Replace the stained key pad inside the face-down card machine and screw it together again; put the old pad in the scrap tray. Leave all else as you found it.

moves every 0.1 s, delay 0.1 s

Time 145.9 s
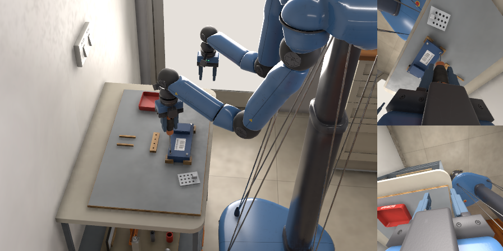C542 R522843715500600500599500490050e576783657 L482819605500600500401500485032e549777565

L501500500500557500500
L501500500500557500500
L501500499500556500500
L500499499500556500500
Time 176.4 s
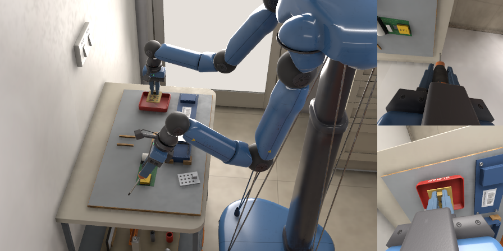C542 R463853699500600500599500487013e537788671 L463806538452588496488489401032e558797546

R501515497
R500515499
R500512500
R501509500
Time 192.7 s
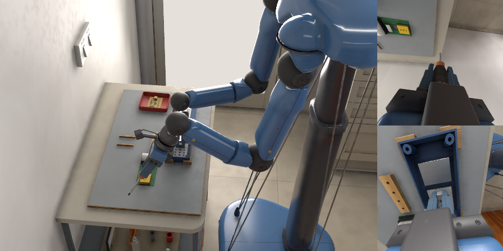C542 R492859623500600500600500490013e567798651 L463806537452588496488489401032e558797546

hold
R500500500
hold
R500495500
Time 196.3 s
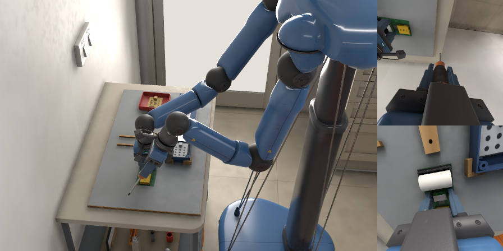C542 R460861592500600500600500490029e528779628 L463806537452588496488489401032e558797546

hold
hold
hold
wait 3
R500495500
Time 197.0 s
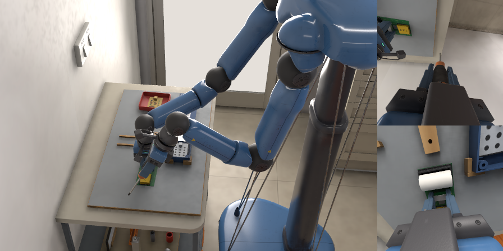C542 R460861592500600500599500490029e528779628 L463806537452588496488489401032e558797546

R500489500
R500481500
R501474501
R506473507
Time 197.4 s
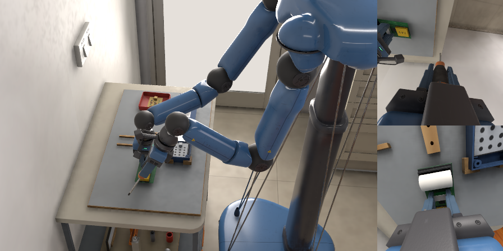C542 R460852593500600500599500490029e530781629 L463806537452588496488489401032e558797546

R512476514
R520487522
R526496529
R529500532
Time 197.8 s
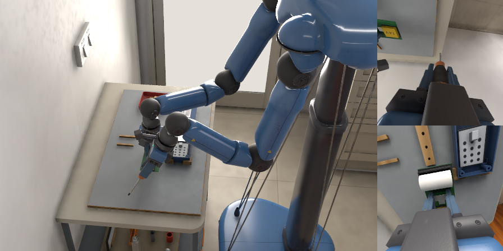C542 R470847603500600500599500490029e540789637 L463806537452588496488489401032e558797546

R529500532500501499500
R528500532
R528500532500501500500
R528500532
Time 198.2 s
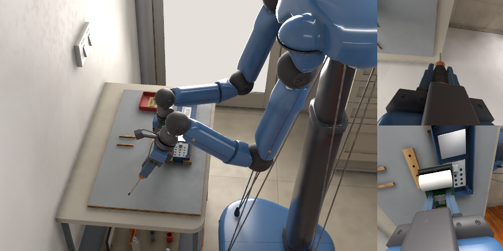C542 R481847616500600500599500488029e555795646 L463806537452588496488489401032e558797546

R528501531
R524506527
R518511520
R510513511501499500500
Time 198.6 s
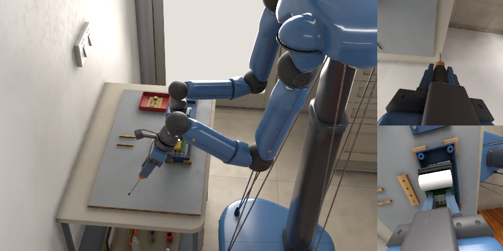C542 R492850628500600500599500488029e568798652 L463806538452588496488489401032e558797546

R503512504
R500507500500499500500
hold
hold
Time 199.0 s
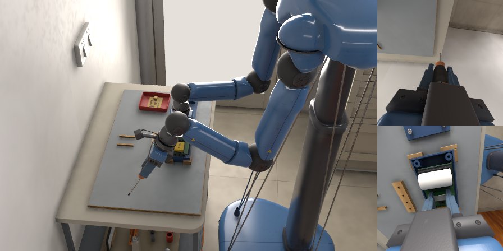C542 R492853628500600500599500490029e569798652 L463806537452588496488489401032e558797546

hold
hold
hold
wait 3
R500504500500499500500
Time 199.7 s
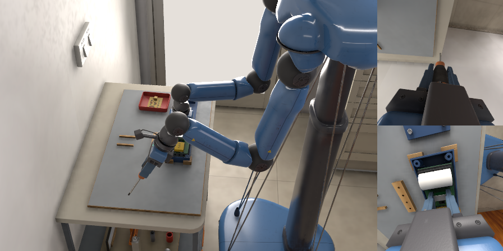C542 R492854628500600500599500490029e569798652 L463806537452588496488489401032e558797546

R500509500500498500500
R501510500
R500509500
R500507500
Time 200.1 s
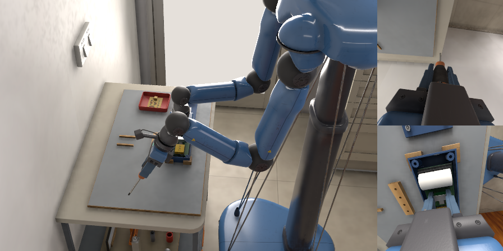C542 R492858628500600500600500491029e569798652 L463806537452588496488489401032e558797546

R500505500
hold
hold
hold
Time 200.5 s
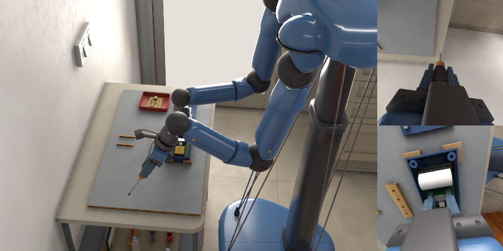C542 R492859628500600500600500491029e569798652 L463806537452588496488489401032e558797546

R501501500500500500515
hold
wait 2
R500500500
hold
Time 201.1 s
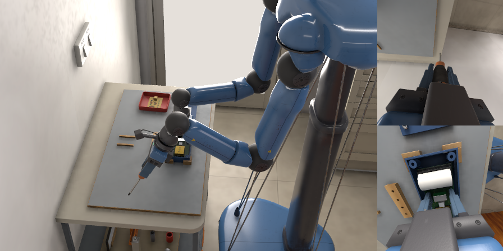C542 R493859628500600500600500491044e569798652 L463806537452588496488489401032e558797546

R500498500
R500491500
R500483501
R500476503
R501473508500500500540
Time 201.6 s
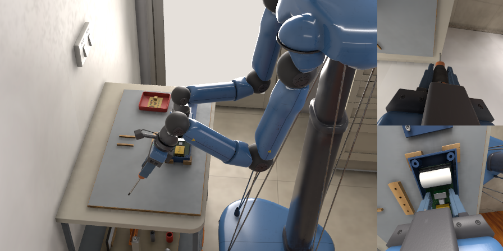C542 R492853629500600500600500491044e569798652 L463806537452588496488489401032e558797546

R503480522500500500540
R504490538500500500540
R505496547500500500534
R505499550
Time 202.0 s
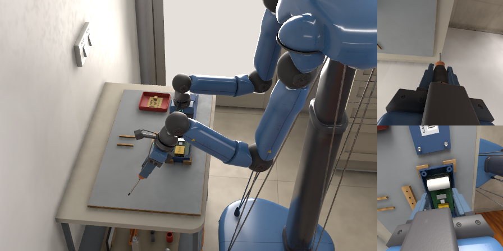C542 R494847644500600500600500491081e573799655 L463806537452588496488489401032e558797546

R505500551500501499500
R505500552
R505500552
R505500551
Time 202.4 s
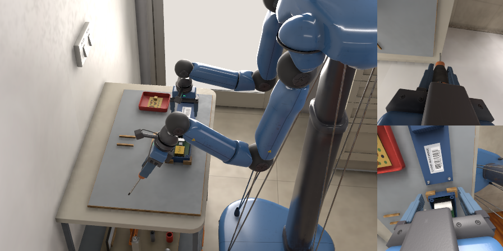C542 R497847666500600499600500490086e575799656 L463806537452588496488489401032e558797546

R505500551
R505501552
R504502550501501500500
R503504545
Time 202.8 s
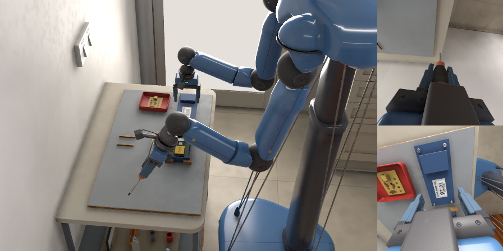C542 R499847689500600499599500490086e572799658 L463806537452588496488489401032e558797546

R502510530
R501514514
R501510504
hold
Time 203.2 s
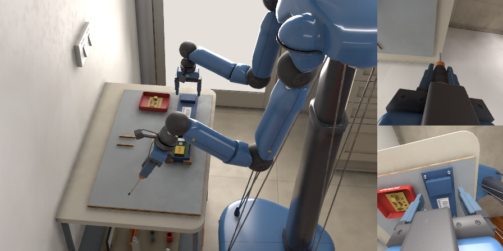C542 R500851697500600499599499490086e570798660 L463806538452588496488489401032e558797546

hold
hold
hold
R500505500
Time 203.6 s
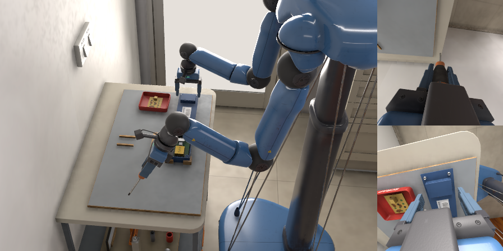C542 R500852697500600500599500490086e570798660 L463806537452588496488489401032e558797546

R500510500
R500513499
R500514499
R500513500
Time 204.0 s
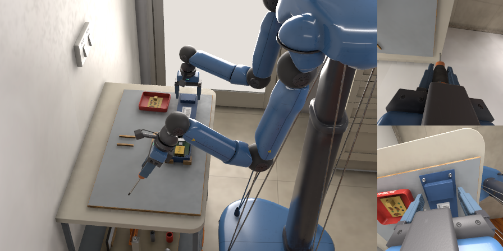C542 R500857697500600500599499490086e570798660 L463806537452588496488489401032e558797546

R500509500
R500505500
hold
hold
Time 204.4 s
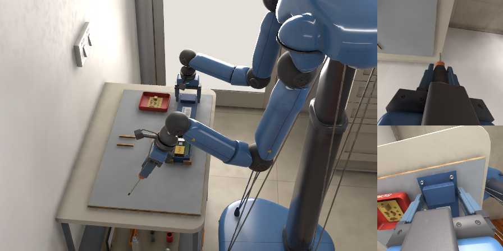C542 R500860697500600500599500490086e570798660 L463806537452588496488489401032e558797546

R500499500500500500460
R501499500500500500460
R501500500500500500460
R500500500500500500460
R500500500500500500490
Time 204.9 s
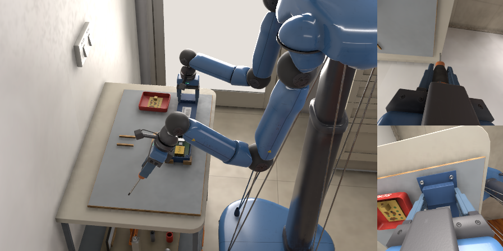C542 R500860697500600500599500490067e570798660 L463806537452588496488489401032e558797546

R500500500500500500490
R500500500500500500490
hold
hold
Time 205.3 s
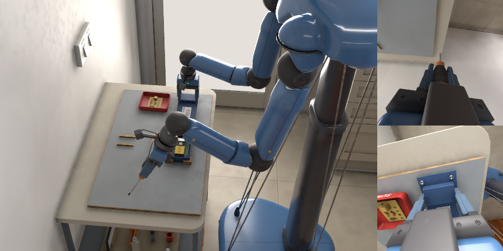C542 R500860697500600500599500490067e570798660 L463806537452588496488489401032e558797546

hold
hold
R500495500
R500488500
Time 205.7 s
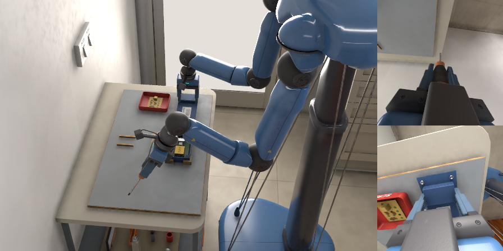C542 R500860697500600500599500490067e570798660 L463806537452588496488489401032e558797546

R500478500
R500470499
R500467495
R499471487500500500500
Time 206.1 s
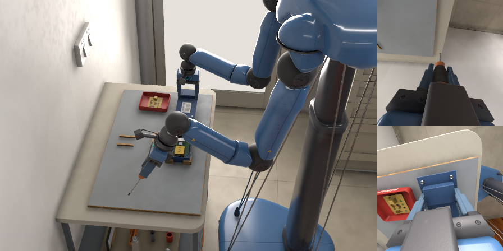C542 R499847696500600500599500490067e570798659 L463806538452588496488489401032e558797546

R497483470
R496494454
R495499447500501500500
R495500446
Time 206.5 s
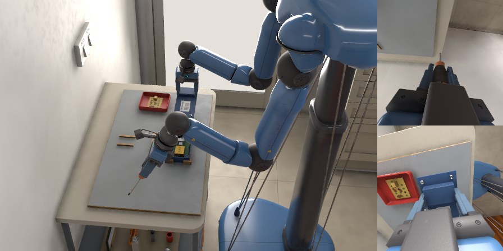C542 R498843678500600501599500489067e573799657 L463806537452588496488489401032e558797546

R495500446
R495500446
R495500446499501500500
R495501448
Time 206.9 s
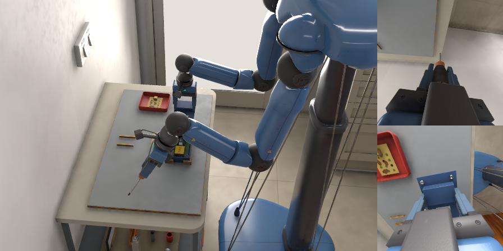C542 R496843657500600501599500489067e574799655 L463806537452588496488489401032e558797546

R495505454
R496510464
R498513480499499500500
R499514493
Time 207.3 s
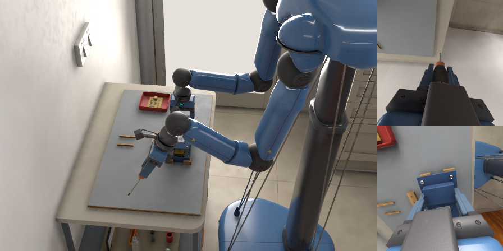C542 R494847639501600501599499488067e571799654 L463806537452588496488489401032e558797546

R499509500499499501500
hold
hold
hold
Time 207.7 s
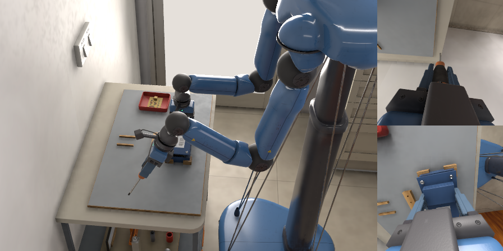C542 R493849639500600500599500489067e571799654 L463806538452588496488489401032e558797546

hold
hold
hold
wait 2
R501503499500499500500
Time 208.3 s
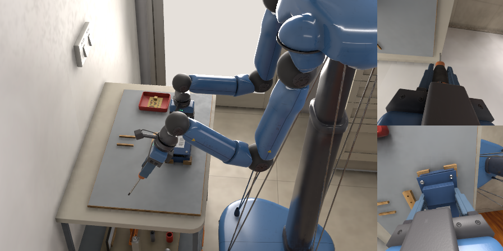C542 R493849639500600500599500489067e571799654 L463806537452588496488489401032e558797546

R501506499
R501507499
R501506499
R500505500
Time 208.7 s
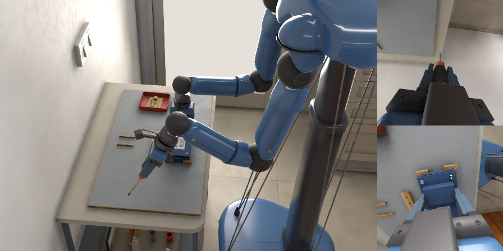C542 R494852638500600500600500490067e572799654 L463806537452588496488489401032e558797546

R500504500
hold
hold
R500499500
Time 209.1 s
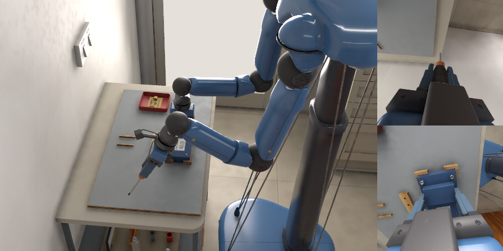C542 R493853638500600500600500490067e572799654 L463806537452588496488489401032e558797546

R500499500500500500500
hold
hold
R500500500500500500519
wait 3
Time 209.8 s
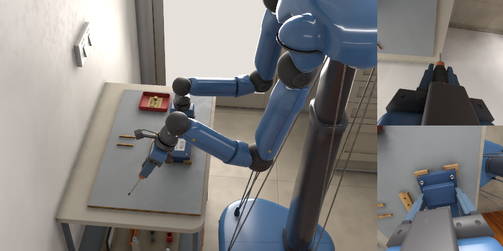C542 R493853638500600500600500490086e572799654 L463806537452588496488489401032e558797546

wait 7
R500500501
hold
hold
hold
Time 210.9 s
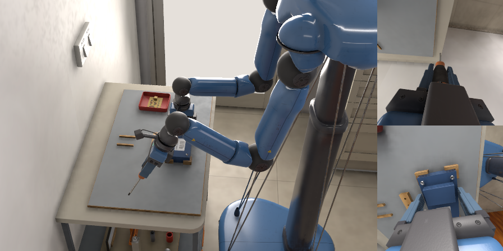C542 R493853638500600500600500490086e572799654 L463806537452588496488489401032e558797546

R500496500e500496500 L500496500e500496500
R500488500e500489500 L500488500e500489500
R500481500e500482500 L500480500e499482500
R501476500e500479500 L501476500e498479500
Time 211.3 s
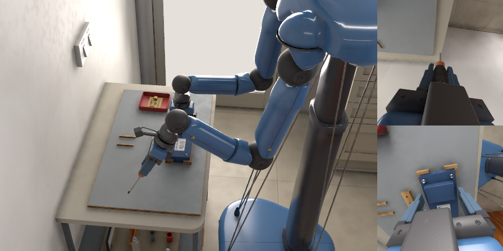C542 R493847638500600500600500490086e572794654 L463800537452588496488489401032e558793546

R501474500e500479500 L501475500e498479500
R500478500e500480500 L500477500e498480500
R500483500e500480500 L500482500e500480500
R500489500e501482500 L500489500e504483500
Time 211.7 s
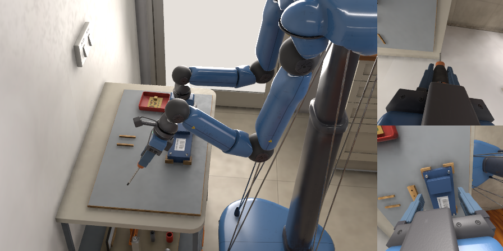C542 R493838638500600500600500490086e572785654 L463791537452588496488489401032e558783546

hold
hold
hold
hold
